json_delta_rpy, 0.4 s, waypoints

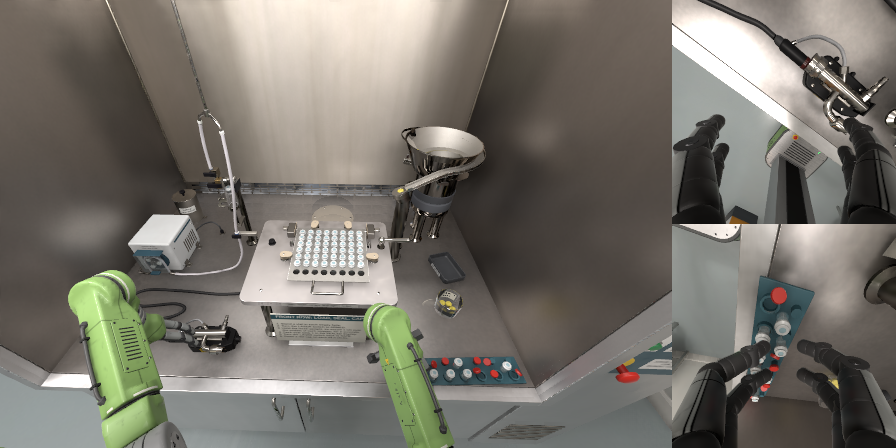R 426 -205 81, 13 -41 -90, 95 32 -1, 29, tips 18 -22 147, 18 22 146, -18 22 146, -18 -22 146. L 407 434 143, 0 0 -100, 57 -82 0, 126, tips 18 74 147, 18 -74 147, -18 -74 147, -18 74 147. Base. Head 0 41. Camera 117 1 823, 75 0 -66, 0 -100 0

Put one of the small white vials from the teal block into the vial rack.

{"right": {"position": {"x": -1.5, "y": -0.6, "z": -31.2}, "rotation": {"roll": 0.5, "pitch": -0.6, "yaw": -1.0}, "grip": 0.22, "thumb": {"thumb_x": 0.0, "thumb_y": 0.0, "thumb_z": 0.1}, "index": {"index_x": 0.0, "index_y": -0.3, "index_z": 0.6}, "middle": {"middle_x": 0.0, "middle_y": -0.4, "middle_z": 0.6}, "ring": {"ring_x": 0.0, "ring_y": 0.4, "ring_z": 0.6}}, "left": {"position": {"x": -0.2, "y": -0.3, "z": 0.2}}, "base": {"forward": -0.1, "left": 0.0, "turn_left": 0.0}}
